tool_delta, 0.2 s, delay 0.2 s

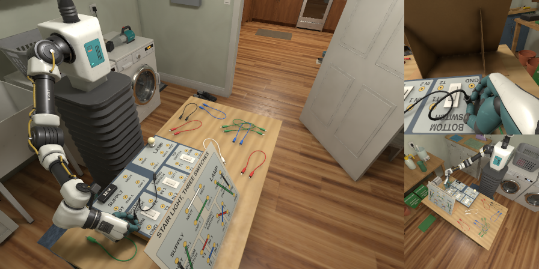R -220 783 387, 43 72 54, 77 2 -64, 1, tips 19 35 106, 19 57 106, 7 45 63, -10 42 56, -22 42 51. Base. Camera 830, 2 67 74, 100 -3 0

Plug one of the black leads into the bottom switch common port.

R504500501501500499499t501519487i503483490m500500500r500500500l500500500 B500500500
